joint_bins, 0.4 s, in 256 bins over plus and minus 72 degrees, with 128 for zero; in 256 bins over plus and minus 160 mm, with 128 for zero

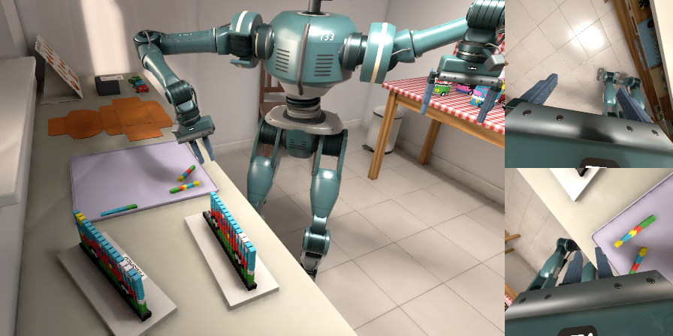R joints 79 70 -97 119 -86 62 28, 367 -223 121, -2 37 -93, 29 -89 -36, 24. L joints -1 116 14 112 118 -91 26, 348 391 361, 0 0 -100, 0 -100 0, 110. Torso joints 389. Base. Camera 1187 164 628, -82 -24 -51, -31 95 4

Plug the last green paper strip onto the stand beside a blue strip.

127 114 121 100 137 163 139 56 128 128 128 128 128 128 128 255 128 128 128 128
